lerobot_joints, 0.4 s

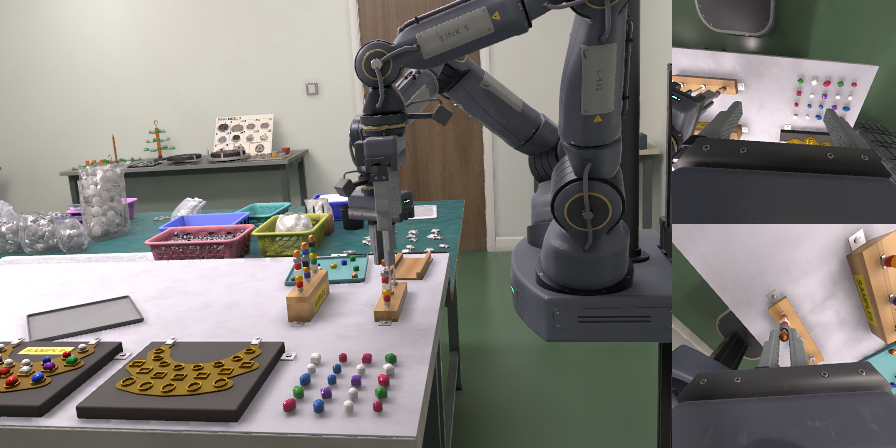R joints -33 59 26 76 -37 70 -173, 402 167 965, -1 0 -100, 89 -46 -1, 12. L joints -6 1 -14 105 -21 73 -2, 363 331 1079, 0 0 -100, 0 100 0, 110. Torso joints 526. Base. Camera 208 1390 1297, 22 -95 -21, -98 -20 -8
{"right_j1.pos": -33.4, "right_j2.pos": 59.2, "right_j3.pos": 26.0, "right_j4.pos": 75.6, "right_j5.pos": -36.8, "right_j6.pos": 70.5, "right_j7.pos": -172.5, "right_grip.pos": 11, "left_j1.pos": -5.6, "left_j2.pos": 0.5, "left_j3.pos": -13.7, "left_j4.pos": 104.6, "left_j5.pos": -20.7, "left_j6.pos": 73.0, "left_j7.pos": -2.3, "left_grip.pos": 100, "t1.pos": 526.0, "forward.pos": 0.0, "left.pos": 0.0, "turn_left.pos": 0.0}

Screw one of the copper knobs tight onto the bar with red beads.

{"right_j1.pos": -33.2, "right_j2.pos": 59.7, "right_j3.pos": 25.8, "right_j4.pos": 76.1, "right_j5.pos": -37.1, "right_j6.pos": 69.5, "right_j7.pos": -172.3, "right_grip.pos": 0, "left_j1.pos": -5.6, "left_j2.pos": 0.5, "left_j3.pos": -13.7, "left_j4.pos": 104.6, "left_j5.pos": -20.7, "left_j6.pos": 73.0, "left_j7.pos": -2.3, "left_grip.pos": 100, "t1.pos": 526.0, "forward.pos": 0.1, "left.pos": 0.0, "turn_left.pos": 0.0}
